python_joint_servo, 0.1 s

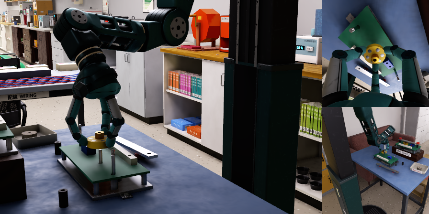R joints -16 15 84 41 -103 89, 422 170 935, 0 0 -100, 42 -91 -1, 46, tips 0 -32 152, 26 15 152, -27 16 152. Torso joints 843. Base. Camera 681 1061 1202, -40 -89 -21, -91 41 -1
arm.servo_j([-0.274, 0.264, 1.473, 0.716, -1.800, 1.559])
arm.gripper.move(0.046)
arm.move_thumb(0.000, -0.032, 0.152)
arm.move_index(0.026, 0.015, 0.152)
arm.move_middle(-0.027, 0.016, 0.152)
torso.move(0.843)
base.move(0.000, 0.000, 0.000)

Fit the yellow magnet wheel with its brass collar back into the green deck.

arm.servo_j([-0.275, 0.264, 1.463, 0.712, -1.792, 1.552])
arm.gripper.move(0.031)
arm.move_thumb(0.000, -0.022, 0.149)
arm.move_index(0.014, 0.008, 0.147)
arm.move_middle(-0.015, 0.009, 0.147)
